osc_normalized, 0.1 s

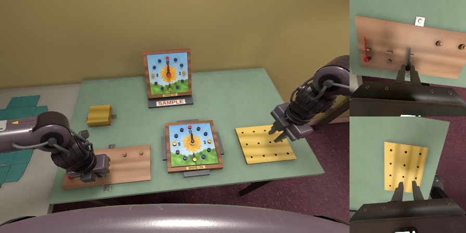R 408 -361 112, 0 0 -100, -95 -31 0, 23. L 292 262 41, 0 0 -100, 15 -99 0, 12. Base. Head 0 56. Camera 126 0 658, 56 0 -83, 0 -100 0

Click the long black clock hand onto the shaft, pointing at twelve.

[0.000, 0.000, 0.000, 0.000, 0.000, 0.000, 0.58, 0.008, -0.033, 0.100, 0.000, 0.000, 0.000, 0.99, 0.000, 0.000, 0.000, 0.000, 0.000]
